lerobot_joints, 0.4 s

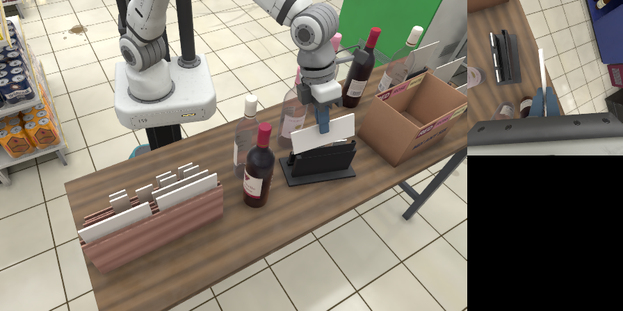R joints -39 23 86 -1 51 -51, 547 393 303, 27 20 -94, 96 -1 27, 4. Torso joints 434. Camera 1011 76 822, -62 15 -77, 21 98 2
{"j1.pos": -39.2, "j2.pos": 22.7, "j3.pos": 86.4, "j4.pos": -0.9, "j5.pos": 51.3, "j6.pos": -51.5, "grip.pos": 4, "t1.pos": 433.8}

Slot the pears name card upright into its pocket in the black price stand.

{"j1.pos": -47.0, "j2.pos": 33.9, "j3.pos": 73.3, "j4.pos": -0.2, "j5.pos": 68.7, "j6.pos": -42.5, "grip.pos": 0, "t1.pos": 433.8}
